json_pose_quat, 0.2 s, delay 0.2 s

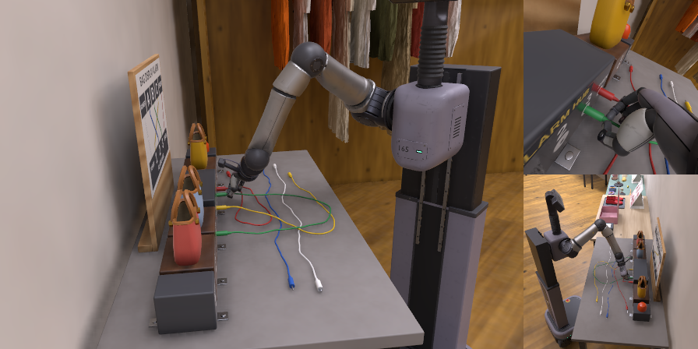R 402 -447 33, 33 -31 -89, -68 -73 0, 0, tips 14 31 91, 16 45 92, 6 38 54, -9 36 48. Base. Camera 1209 509 562, -66 -66 -35, -70 72 -4
{"arm": {"position": [0.402, -0.447, 0.033], "rotation": [0.086, 0.905, -0.356, 0.217], "gripper": 0.000, "thumb": [0.014, 0.031, 0.091], "index": [0.016, 0.045, 0.092], "middle": [0.006, 0.038, 0.054], "ring": [-0.009, 0.036, 0.048]}, "base": [0.000, 0.000, 0.000]}

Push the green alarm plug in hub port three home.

{"arm": {"position": [0.402, -0.446, 0.034], "gripper": 0.014, "thumb": [0.014, 0.020, 0.091], "index": [0.015, 0.057, 0.092], "middle": [0.006, 0.036, 0.062], "ring": [-0.008, 0.034, 0.056]}}
